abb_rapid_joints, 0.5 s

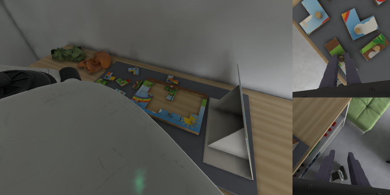R joints 102 63 -73 132 -82 109 98, 360 -271 305, 22 -12 -97, -49 -87 0, 34. L joints 85 134 -120 132 -119 64 97, 111 514 34, 0 12 -99, 100 2 0, 17. Torso joints 381. Base. Head 55 47. Camera 116 65 570, 39 56 -73, 82 -57 0
T_ROB_R: MoveAbsJ [102.0,62.9,-73.2,131.9,-81.7,108.6,98.1], vmax, fine, tool0;
T_ROB_R: g_MoveTo 34.0;
T_ROB_L: MoveAbsJ [85.1,134.0,-120.4,132.2,-119.3,63.7,97.0], vmax, fine, tool0;
T_ROB_L: g_MoveTo 16.8;
Set_torso [381.0];
Set_base [0.0,0.0,0.0];
Set_head [55.0,46.9];

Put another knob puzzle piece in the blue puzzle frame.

T_ROB_L: MoveAbsJ [83.5,135.4,-115.2,134.3,-115.9,66.3,95.9], vmax, fine, tool0;
T_ROB_L: g_MoveTo 0.0;
